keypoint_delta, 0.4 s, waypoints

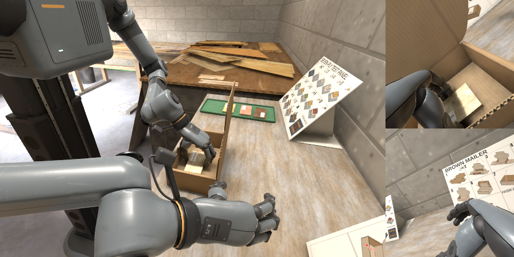R 98 300 234, 42 47 78, 88 0 -47, 70, tips 17 4 124, 28 90 125, 6 90 125, -16 90 121. L 16 434 478, 1 100 0, -96 1 28, 53, tips 16 -8 123, 26 -78 125, 6 -77 125, -14 -43 57. Base. Camera 454, 0 53 85, 100 0 0

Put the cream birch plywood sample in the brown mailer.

R499500500505500498497500502t500500500i500500500m500500500r500500500 L498459501492501503511500497t500505500i501493500m500492500r500501502 B500500500
